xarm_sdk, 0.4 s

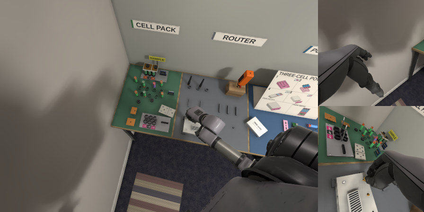R 277 -353 75, 3 -4 -100, 99 -12 4, 7, tips 15 35 124, 21 57 125, 5 58 125, -12 43 56, -28 40 51. L 195 293 269, 22 -20 -96, -89 -45 -11, 96, tips 15 12 123, 26 -105 124, 5 -106 125, -16 -106 122, -40 -102 103. Base. Camera 202 -37 960, 27 -24 -93, -66 -75 0
right.set_servo_cartesian([276.7, -353.2, 74.6, 177.8, 2.1, 83.2])
right.set_gripper_position(63)
right.move_thumb(15.1, 35.2, 123.6)
right.move_index(21.3, 56.6, 124.8)
right.move_middle(5.0, 57.9, 125.0)
right.move_ring(-11.7, 42.6, 56.1)
right.move_little(-27.7, 39.9, 50.8)
left.set_servo_cartesian([195.5, 292.6, 268.8, -173.6, -16.0, -65.0])
left.set_gripper_position(850)
left.move_thumb(15.0, 12.0, 123.1)
left.move_index(25.9, -105.4, 124.4)
left.move_middle(5.0, -106.2, 125.3)
left.move_ring(-16.1, -106.3, 121.7)
left.move_little(-39.7, -102.0, 103.2)
base.move(0.0, 0.0, 0.0)

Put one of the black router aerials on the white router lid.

right.set_servo_cartesian([276.8, -353.1, 69.2, 177.8, 2.0, 83.2])
right.set_gripper_position(0)
right.move_thumb(17.0, 51.8, 117.6)
right.move_index(20.3, 47.6, 121.1)
right.move_middle(5.0, 48.1, 120.1)
right.move_ring(-11.6, 42.7, 56.0)
right.move_little(-27.4, 39.6, 51.2)
left.set_servo_cartesian([195.5, 292.8, 268.9, -173.5, -16.0, -65.0])
base.move(-0.1, 0.0, 0.0)
